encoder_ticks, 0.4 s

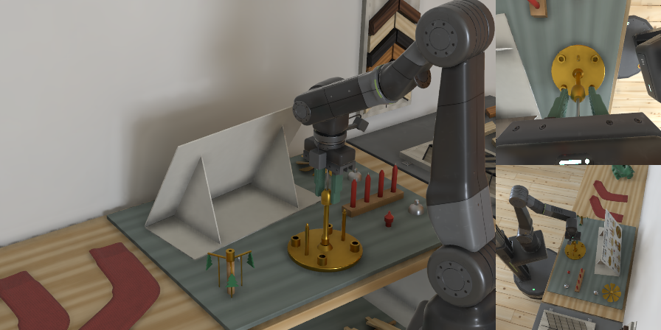R joints 16 17 101 0 62 97, 402 -168 981, 0 0 -100, -92 40 0, 36. Torso joints 411. Camera -128 1289 1806, 40 -80 -44, -90 -44 -1
2233,2245,3192,2047,2755,3156,36,411

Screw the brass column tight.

2234,2245,3191,2047,2755,2573,36,411
